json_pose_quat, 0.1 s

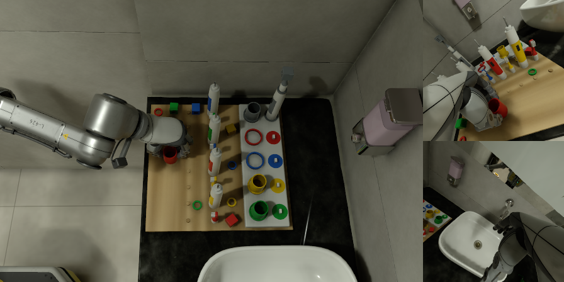R 619 61 388, 0 0 -100, 100 0 0, 104, tips 9 -10 133, 25 112 135, 7 113 135, -11 113 131. L 563 477 43, 1 0 -100, -98 -19 0, 29, tips 14 -26 134, 26 -71 136, 7 -71 135, -11 -44 70. Camera 622 135 926, 4 39 -92, 100 0 5
{"right": {"position": [0.619, 0.061, 0.388], "rotation": [0.000, 0.707, 0.707, -0.001], "gripper": 0.104, "thumb": [0.009, -0.010, 0.133], "index": [0.025, 0.112, 0.135], "middle": [0.007, 0.113, 0.135], "ring": [-0.011, 0.113, 0.131]}, "left": {"position": [0.563, 0.477, 0.043], "rotation": [0.000, 0.773, -0.635, 0.003], "gripper": 0.029, "thumb": [0.014, -0.026, 0.134], "index": [0.026, -0.071, 0.136], "middle": [0.007, -0.071, 0.135], "ring": [-0.011, -0.044, 0.070]}}

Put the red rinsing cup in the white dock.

{"left": {"position": [0.564, 0.477, 0.051], "gripper": 0.014, "thumb": [0.014, -0.034, 0.133], "index": [0.025, -0.067, 0.134], "middle": [0.007, -0.067, 0.134], "ring": [-0.011, -0.044, 0.067]}}
